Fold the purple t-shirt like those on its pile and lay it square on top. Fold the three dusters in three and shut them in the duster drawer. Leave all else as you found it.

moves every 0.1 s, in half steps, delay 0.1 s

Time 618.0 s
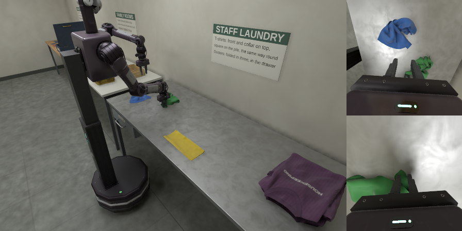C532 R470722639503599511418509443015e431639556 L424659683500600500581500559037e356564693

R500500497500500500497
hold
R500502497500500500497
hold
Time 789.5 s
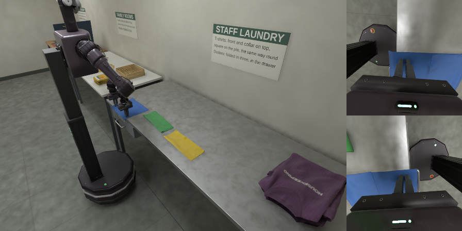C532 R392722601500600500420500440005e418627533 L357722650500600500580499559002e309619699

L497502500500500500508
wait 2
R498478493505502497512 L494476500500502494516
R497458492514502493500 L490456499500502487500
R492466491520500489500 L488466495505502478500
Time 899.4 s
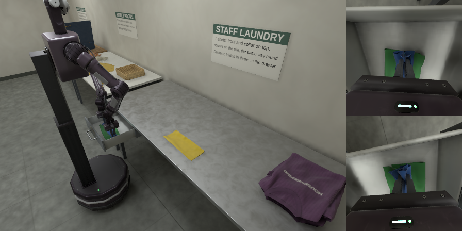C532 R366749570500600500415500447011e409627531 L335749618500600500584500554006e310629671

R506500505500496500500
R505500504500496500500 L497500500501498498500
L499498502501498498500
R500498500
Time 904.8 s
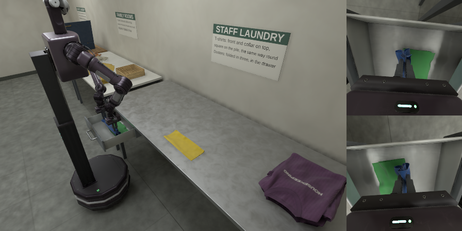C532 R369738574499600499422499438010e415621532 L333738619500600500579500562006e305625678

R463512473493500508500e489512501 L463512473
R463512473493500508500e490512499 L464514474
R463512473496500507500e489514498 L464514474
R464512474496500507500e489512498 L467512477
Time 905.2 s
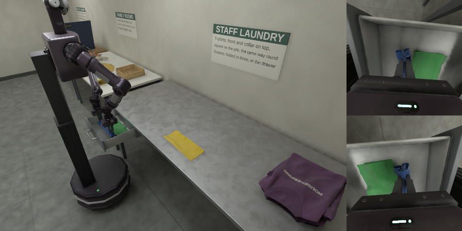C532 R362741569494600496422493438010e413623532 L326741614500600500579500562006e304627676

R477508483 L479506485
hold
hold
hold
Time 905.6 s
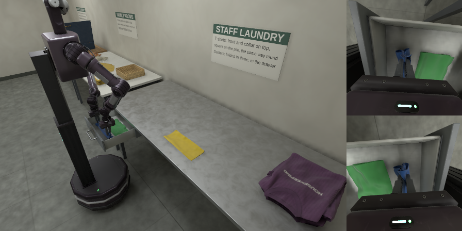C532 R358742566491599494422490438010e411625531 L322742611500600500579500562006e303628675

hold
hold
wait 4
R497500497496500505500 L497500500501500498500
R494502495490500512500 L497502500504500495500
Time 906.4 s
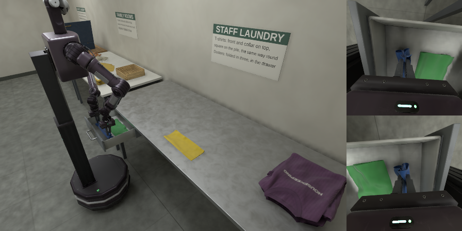C532 R358742566491599494422490438010e411625531 L322742612500600500579500562006e303628675

R490502494486500517500 L500502500505500494500
R488502492484500518500 L500502500505498494500
R488502492485500521500 L500504500507498492500
R488502492485500521500 L500504500507500492500
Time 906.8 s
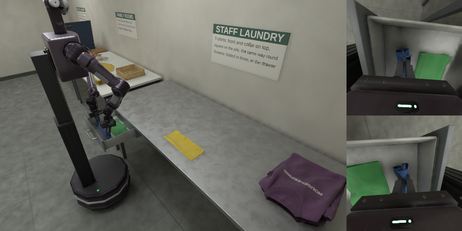C532 R356743565480597485424476440010e410626534 L323743612504600503578495562006e303628674

R488502492485500521506 L500502500505500491500
R488502492485500521506 L500502500505500491500
R492504493487500515500 L500504500505500494500
R498506499 L500508500
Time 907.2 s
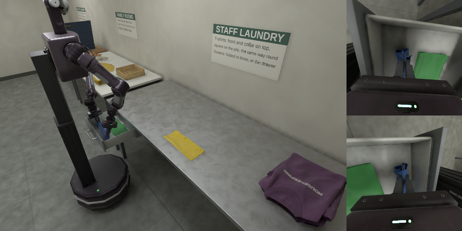C532 R354744563463589474430455444007e408628539 L323744612511599508578487562006e305629673

R502508501499500502500 L497510497
R503510500500500500506 L497510497
R502510501 L498508499
R502510501 L498508499e490506497
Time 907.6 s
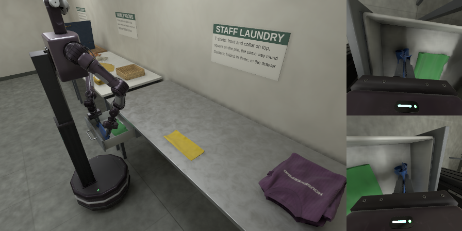C532 R354745564462588472431453445005e407629540 L323746612511599508578486562006e305630672

R503510503 L498510499e485508495
R503510503503500497500 L497510500e488506495
R503508503507500492500 L498508499499500502500
R506506502508500488500 L498506499496500505500
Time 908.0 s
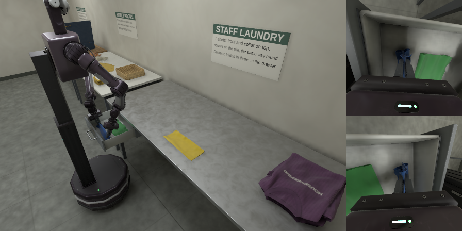C532 R355748565463589473430455445005e406630541 L323748612511599508578487562006e303631671

R506506502509500487500 L497506497496500505500
R506506505510500488500 L497506497496500505500
R505506504510500488500 L497508497496500505500
R506506502509500487500e505496494 L497506500498500506500
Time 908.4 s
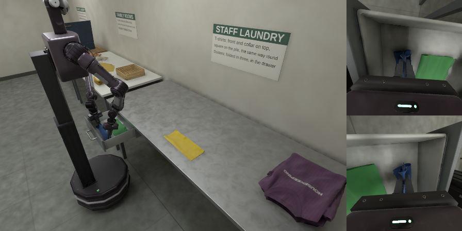C532 R356749565471593479427464442005e406630539 L322749612508600505578491562006e302632670

R503504500512500484500 L500504500496500505500
R503502503513500482500 L498504499496500505500
R500504500513500482500 L500504500496500505500
R502504501514500483500 L498502499496500505500
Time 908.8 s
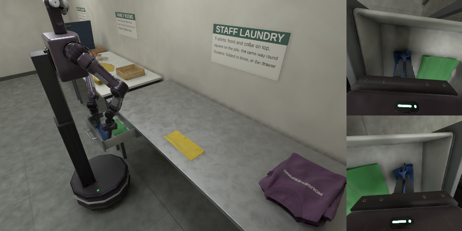C532 R357750566482597486423477440005e407629536 L322751612504600503578495562006e302632670

R502504501514500483500 L497502500498500506500
R502504501509500487500 L498502499
R500502497504500493500 L498502499499500502500
hold
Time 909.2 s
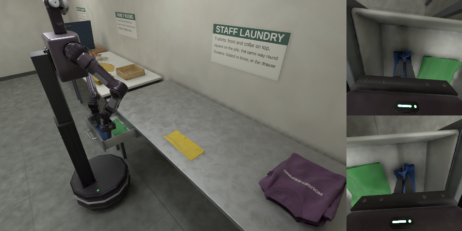C532 R358751566494600495422492438005e407629534 L322751612500600501578499562006e302632670

hold
hold
R500502500501500498510 L498500499500500500510
R500502500504500498508 L498500499500500500507
R498500499504500498515 L497502500500500500514
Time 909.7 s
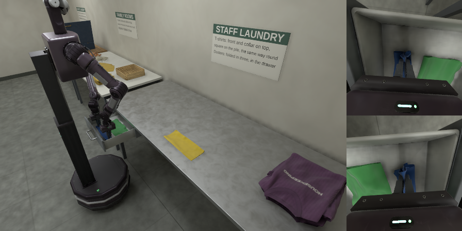C532 R358751566495600496422493438005e407629534 L322751611500600500578500562006e302632670

R500500500503500497500
R500502500503500497521 L500500500500500500511
R499500502503500497500
R500500500504500495518 L500498500500500500510
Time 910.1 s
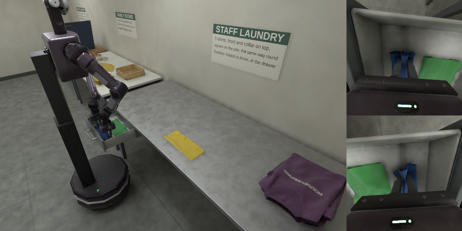C532 R358751566497600498421496438015e407629533 L322751612500600500578500562023e302632670

R498500499504500495500 L498498499
R498500499503500497506 L498500499500500500507
L498500499
hold
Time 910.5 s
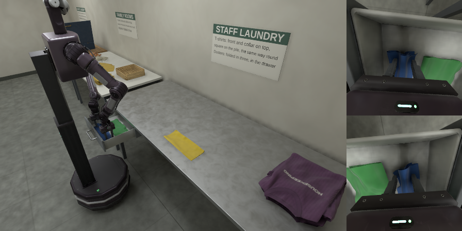C532 R358751566500600500421500438039e407629533 L322751612500600500578500562040e302632670

hold
R500500500500500500507 L498500499500500500507
hold
R500502500 L498502499
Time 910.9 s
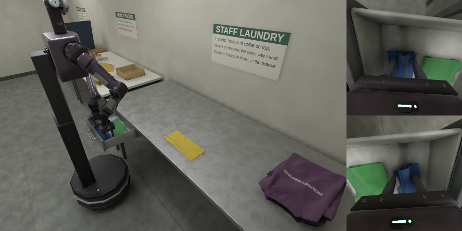C532 R358751567500600500421500438046e407629533 L322751612500600500578500562047e302632670

R498504499
R498504499500500500506 L500500500501500498506
L500500500
L498502499500500500500
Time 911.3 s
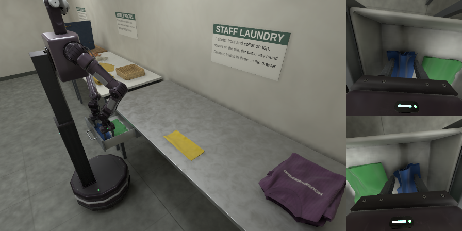C532 R359752567500600500421500438052e406630533 L322752612500600500578500562053e302633669

hold
R497500500500500500507 L498502499500500500507
hold
R498502499 L498502499
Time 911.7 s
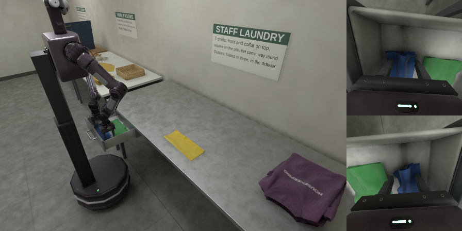C532 R358752567500600500421500438059e406630533 L322752612500600500578500562060e302633669

L498504499
R500500500500500500507 L500504500500500500506
R500500500
hold
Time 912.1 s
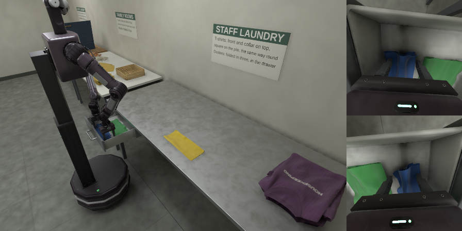C532 R358753567500600500421500438066e406630533 L322753612500600500578500562066e302633669

R498502499 L497500500
R498502499501500498506 L497502500500500500507
hold
R498500499500500500500
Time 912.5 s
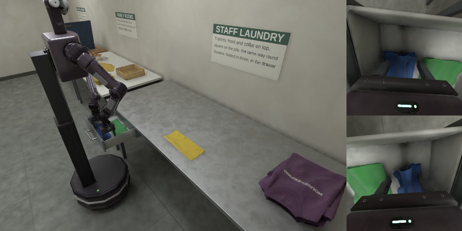C532 R358753567500600500421500438072e406630533 L322753612500600500578500562073e302633669

hold
hold
L500502500
R498502499
L498500499
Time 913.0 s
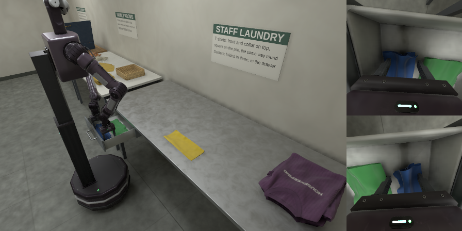C532 R358753567500600500421500438072e406630533 L322754612500600500578500562073e302633668

R498502499
hold
hold
hold
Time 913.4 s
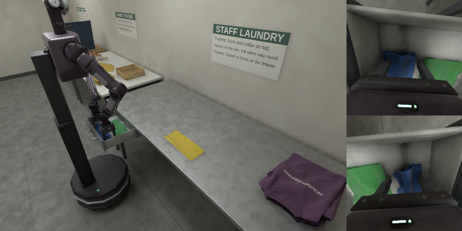C532 R358754566500600500421500438072e406631533 L322754612500600500578500562073e302633668

R499482502500498500500 L498488499
R500466500500496500500 L498474499
R501462498500494500500 L500470500
R498464499500494500496 L500472500500500497496
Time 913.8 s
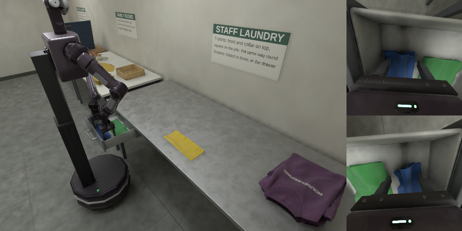C532 R359750567500600500422500437072e407629532 L322751612500600500578500562073e301632670

R498476496 L498482499
R497492495 L495492496500500500500
R495498490 L495496496
R495498490500500500496 L495498496
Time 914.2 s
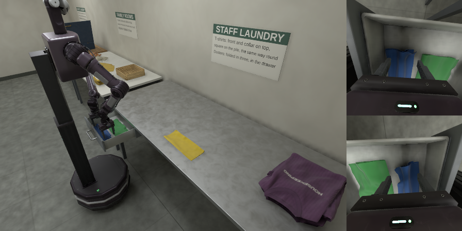C532 R358745566500600500424500435070e410627531 L322747611500600500578500562073e300631672

R497498492500500500496 L495498496
R498500493500500500496 L495498496
R497498492500500500496 L495498496
R497498492500500500496 L495498496500500500496
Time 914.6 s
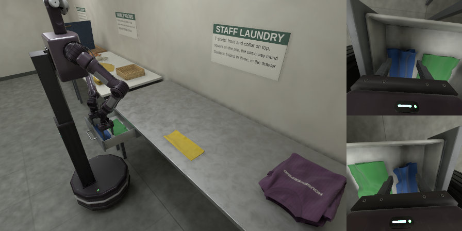C532 R358745565500600500424500435062e410626530 L321746611500600500578500562069e300631672

R498498493500500500496
R498500499500500500496 L498498499500500500496
R500500500500500500496
R497500500500500500496 L498500499500500500496
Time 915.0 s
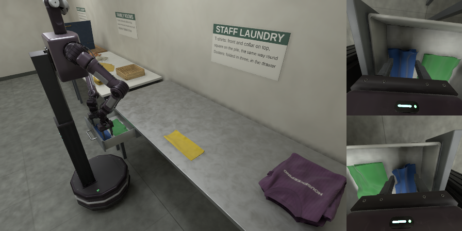C532 R358745563500600500424500435054e410626529 L321746610500600500578500562061e300631672

R498500499500500500496
R498498499500500500496 L498500499501500498496
R498498499500500500496
R498500499500500500496 L498498499500500500496
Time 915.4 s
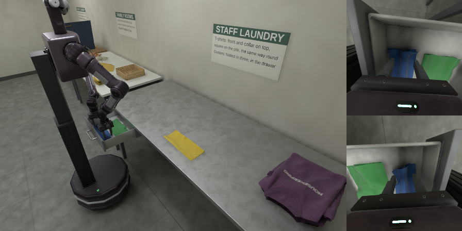C532 R358745563499600500424500435046e410626529 L321746610500600500578500562053e300631672

R498500499500500500496
R500500500501500498496
R500498500501500498496
R497498500500500500497
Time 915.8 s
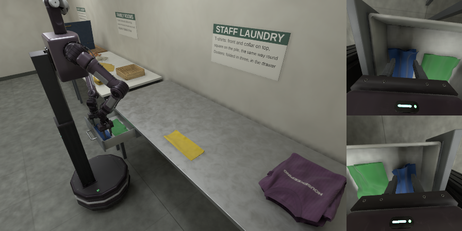C532 R358745563500600500424500435038e410626529 L321746610500600500578500562049e300631672

hold
R498500499
hold
R498504499 L499504502
R498510499 L499508502
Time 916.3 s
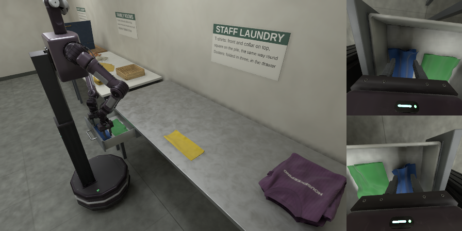C532 R358745563500600500424500435035e410626529 L321746610500600500578500562049e300631672

R498512499 L498508499
R500510500 L498508499
R500510500e498502511 L498508499
R498510499 L498510499
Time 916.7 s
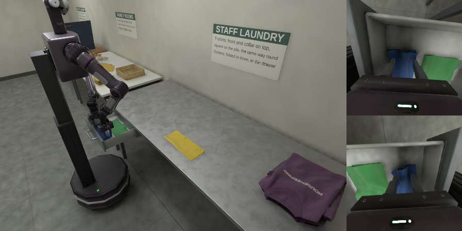C532 R358747563500600500424500435035e409627530 L321748610500600500578500562049e300632671

R498510499 L498510499
R498510499500498500500 L498508499
R500512500 L498508499
R498510499 L499508502
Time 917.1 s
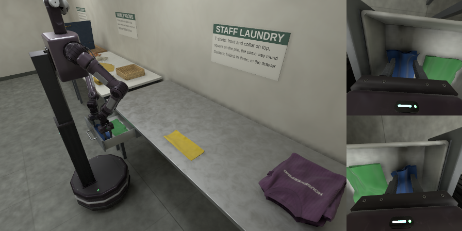C532 R358749563500600500424500435035e408628531 L321750610500600500578500562049e300632670

R498510499 L499508502
R498510499 L498508499
R498510499 L498510499
R498510499 L498508499
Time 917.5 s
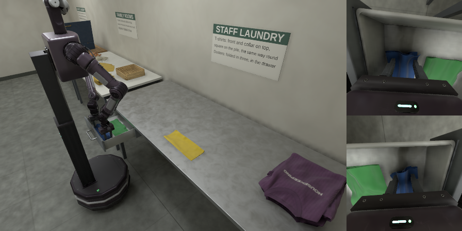C532 R358752563500600500425500434035e407629532 L321752610500600500578500562049e301633669

L498504499
L498500499500502500497
R500500500
L500500500500500500500
